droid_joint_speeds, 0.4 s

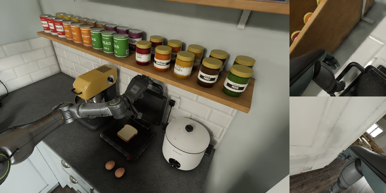R joints 69 58 84 54 -115 13, 689 -495 526, 1 0 -100, 100 0 1, 114, tips 18 -13 147, 25 124 148, 5 125 149, -15 125 145, -33 123 122. L joints 14 65 118 -16 -79 53, 625 694 382, 45 73 -51, -50 -27 -82, 52, tips 18 -21 148, 25 -91 149, 5 -90 149, -15 -92 145, -33 -94 130. Torso joints 843. Camera 453 -6 865, 18 78 -60, 98 -19 5

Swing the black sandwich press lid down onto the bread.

[0.00, 0.00, 0.00, 0.00, 0.00, 0.00, 0.00, 0.000, 0.000, 0.000, 0.000, 0.000, 0.000, 0.000, 0.000, 0.000, 0.000, 0.000, 0.000, 0.000, 0.000, 0.000, 0.06, 0.02, -0.06, 0.13, -0.08, 0.11, 0.55, 0.000, 0.000, 0.000, 0.000, 0.000, 0.000, 0.000, 0.000, 0.000, 0.000, 0.000, 0.000, 0.000, 0.000, 0.000, 0.000]
